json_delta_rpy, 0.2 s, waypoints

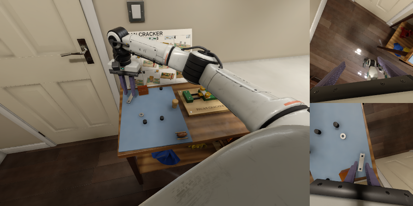R 603 -152 49, 0 0 -100, 67 75 0, 31. L 347 349 190, 0 0 -100, 33 -94 0, 128. Base. Head -29 46. Camera 140 -40 444, 61 -34 -72, -49 -87 0

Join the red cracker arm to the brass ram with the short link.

{"right": {"position": {"x": 0.0, "y": 0.0, "z": -19.0}}}
